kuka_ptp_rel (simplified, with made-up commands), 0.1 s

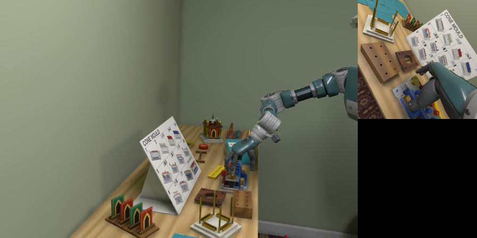R joints 65 19 -85 94 -150 77 -114, 570 53 109, 2 -11 -99, 98 19 0, 85, tips 15 -3 124, 24 96 127, 6 97 125, -10 40 66, -21 39 59. Torso joints 760. Base. Camera 878 1297 617, -4 -97 -24, -100 3 3

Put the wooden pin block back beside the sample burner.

PTP_REL {A1 1.99, A2 -5.56, A3 -3.00, A4 -5.78, A5 1.13, A6 1.88, A7 4.69}
GRIP(81.2)
SET_thumb({thumb_x 0.0, thumb_y -5.1, thumb_z -1.1})
SET_index({index_x 0.3, index_y 0.8, index_z -1.2})
SET_middle({middle_x 0.0, middle_y 1.9, middle_z 0.0})
SET_ring({ring_x -1.0, ring_y 0.0, ring_z 2.0})
SET_little({little_x 0.0, little_y 0.0, little_z 2.0})
SET_torso({t1 -1.0})
